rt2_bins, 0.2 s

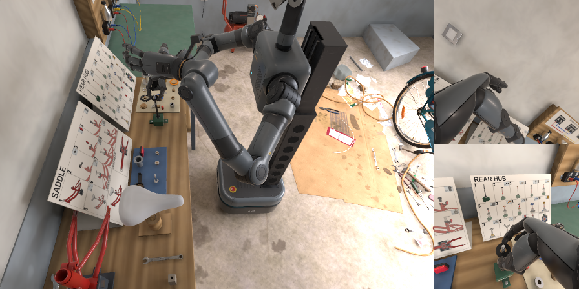R 581 -7 969, 22 49 -84, 84 -54 -9, 16, tips 16 24 124, 26 69 125, 6 45 65, -13 42 57. L 548 169 1320, 39 -91 -16, -92 -38 -8, 96, tips 17 13 122, 29 -106 123, 6 -107 125, -18 -107 121. Base. Camera 404 876 1754, -9 -60 -79, -100 6 7

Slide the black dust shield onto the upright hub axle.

0 127 128 105 128 128 128 252 128 128 128 128 128 128 128 128 128 128 128 128 128 128 128 128 128 128 0 128 128 128 128 128 128 128 128 128 128 128 128 128 128 128
